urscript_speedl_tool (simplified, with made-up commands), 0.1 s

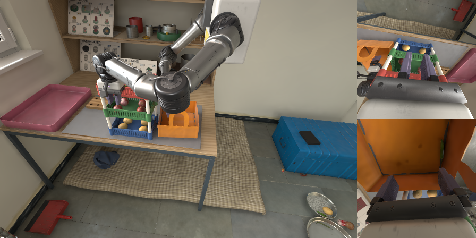R -31 662 891, 12 99 2, 11 0 -99, 92. L -269 450 667, 0 100 0, -99 0 13, 24. Base. Camera 813, 2 63 77, 100 -4 0

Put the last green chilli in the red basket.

right: speedl(in_tool([-0.007, -0.007, 0.056, 0.00, 0.06, 0.09]), a=5)
right: rq_move(5)
left: speedl(in_tool([0.000, 0.000, 0.000, 0.00, 0.00, 0.00]), a=5)
left: rq_move(190)
set_base([0.000, 0.000, 0.00])
